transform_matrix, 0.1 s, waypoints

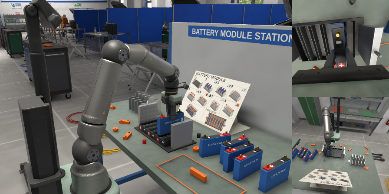R 511 99 133, 0 0 -100, 0 -100 0, 27. Base. Camera -232 -885 634, 49 81 -31, 85 -52 -2
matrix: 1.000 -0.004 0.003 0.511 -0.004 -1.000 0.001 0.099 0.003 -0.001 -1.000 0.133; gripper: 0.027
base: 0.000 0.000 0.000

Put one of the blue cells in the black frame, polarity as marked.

matrix: 1.000 0.010 -0.001 0.510 0.010 -1.000 0.001 0.098 -0.001 -0.001 -1.000 0.124; gripper: 0.000
